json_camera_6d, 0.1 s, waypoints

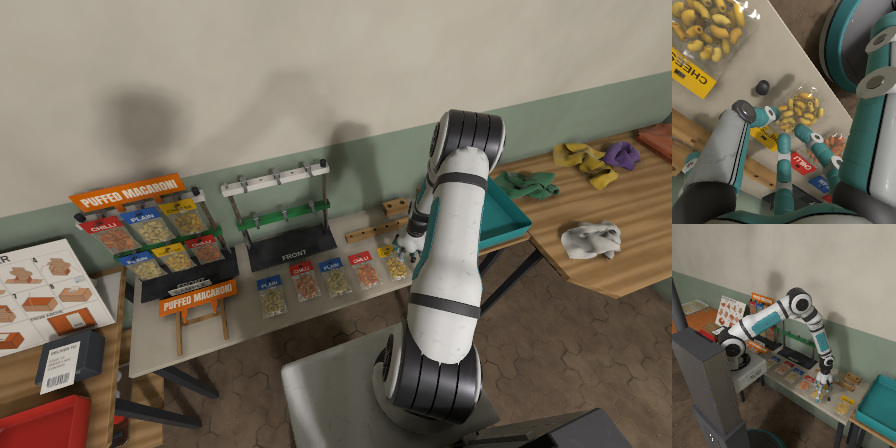R 256 112 1090, -1 61 79, -97 18 -15, 27, tips 0 -21 147, 112 -36 129, 12 17 147, -13 17 147, -113 -36 129. Base. Camera 1007, 0 -61 -79
{"arm": {"position": [0.256, 0.112, 1.090], "rotation": [0.233, 0.773, -0.590, -0.973, 0.182, -0.145], "gripper": 0.027, "thumb": [0.000, -0.021, 0.147], "index": [0.112, -0.036, 0.129], "middle": [0.012, 0.017, 0.147], "ring": [-0.013, 0.017, 0.147], "little": [-0.113, -0.036, 0.129]}, "base": [0.000, 0.000, 0.000]}

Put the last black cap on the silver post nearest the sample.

{"arm": {"position": [0.286, 0.111, 1.104], "rotation": [0.233, 0.773, -0.590, -0.973, 0.182, -0.146], "gripper": 0.027, "thumb": [0.000, -0.021, 0.147], "index": [0.112, -0.036, 0.130], "middle": [0.012, 0.017, 0.147], "ring": [-0.013, 0.018, 0.147], "little": [-0.114, -0.037, 0.128]}, "base": [0.001, -0.001, 0.000]}
